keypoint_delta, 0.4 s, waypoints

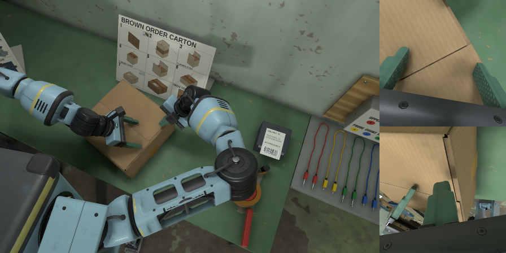R -103 895 414, -59 81 -4, 68 47 -55, 0. L -202 913 376, 62 78 13, 20 0 -98, 88. Base. Camera 1054, 0 91 41, 100 0 0

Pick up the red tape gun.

R582488451546528532559527533 L501505500498502495497502504 B501500500
